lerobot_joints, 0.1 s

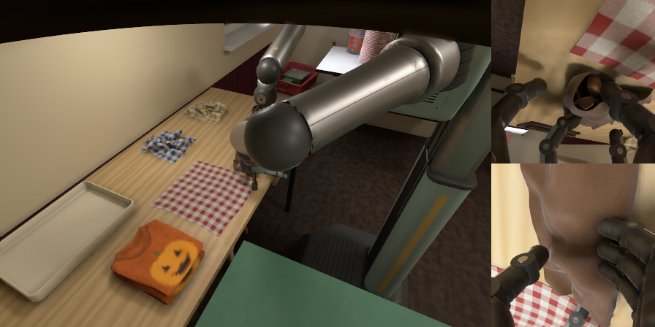R joints 91 -4 -122 85 -54 -9 -20, 511 80 820, 21 7 -97, -92 -33 -22, 45, tips 0 -32 145, 23 31 146, 0 30 147, -23 30 147. L joints 77 59 -116 111 -28 -1 -26, 442 162 804, 11 -54 -83, 94 32 -9, 49, tips 0 35 145, 23 -102 129, 0 -32 147, -23 -101 131. Torso joints 765. Base. Camera 173 842 1446, 32 -70 -64, -91 -42 1
{"right_j1.pos": 91.2, "right_j2.pos": -4.4, "right_j3.pos": -121.7, "right_j4.pos": 85.4, "right_j5.pos": -54.4, "right_j6.pos": -8.9, "right_j7.pos": -19.7, "right_grip.pos": 36, "right_thumb_x.pos": 0.0, "right_thumb_y.pos": -32.1, "right_thumb_z.pos": 145.1, "right_index_x.pos": 23.0, "right_index_y.pos": 30.6, "right_index_z.pos": 146.3, "right_middle_x.pos": 0.0, "right_middle_y.pos": 30.5, "right_middle_z.pos": 146.5, "right_ring_x.pos": -23.0, "right_ring_y.pos": 30.5, "right_ring_z.pos": 146.6, "left_j1.pos": 77.0, "left_j2.pos": 58.8, "left_j3.pos": -116.3, "left_j4.pos": 111.5, "left_j5.pos": -28.1, "left_j6.pos": -1.0, "left_j7.pos": -26.3, "left_grip.pos": 39, "left_thumb_x.pos": 0.0, "left_thumb_y.pos": 34.6, "left_thumb_z.pos": 145.0, "left_index_x.pos": 23.0, "left_index_y.pos": -102.0, "left_index_z.pos": 129.4, "left_middle_x.pos": 0.0, "left_middle_y.pos": -32.2, "left_middle_z.pos": 146.5, "left_ring_x.pos": -23.0, "left_ring_y.pos": -101.0, "left_ring_z.pos": 130.7, "t1.pos": 765.3, "forward.pos": 0.0, "left.pos": 0.0, "turn_left.pos": 0.0}

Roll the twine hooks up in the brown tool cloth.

{"right_j1.pos": 91.0, "right_j2.pos": -4.5, "right_j3.pos": -121.9, "right_j4.pos": 85.3, "right_j5.pos": -54.2, "right_j6.pos": -9.3, "right_j7.pos": -19.7, "right_grip.pos": 38, "right_thumb_x.pos": 0.0, "right_thumb_y.pos": -32.0, "right_thumb_z.pos": 145.1, "right_index_x.pos": 23.0, "right_index_y.pos": 31.1, "right_index_z.pos": 146.7, "right_middle_x.pos": 0.0, "right_middle_y.pos": 32.3, "right_middle_z.pos": 147.5, "right_ring_x.pos": -23.0, "right_ring_y.pos": 30.9, "right_ring_z.pos": 147.5, "left_j1.pos": 77.0, "left_j2.pos": 58.3, "left_j3.pos": -116.1, "left_j4.pos": 111.4, "left_j5.pos": -28.1, "left_j6.pos": -1.2, "left_j7.pos": -25.9, "left_grip.pos": 39, "left_thumb_x.pos": 0.0, "left_thumb_y.pos": 34.1, "left_thumb_z.pos": 145.1, "left_index_x.pos": 23.0, "left_index_y.pos": -101.9, "left_index_z.pos": 129.4, "left_middle_x.pos": 0.0, "left_middle_y.pos": -32.2, "left_middle_z.pos": 146.5, "left_ring_x.pos": -23.0, "left_ring_y.pos": -103.0, "left_ring_z.pos": 128.7, "t1.pos": 765.1, "forward.pos": 0.0, "left.pos": 0.0, "turn_left.pos": 0.0}
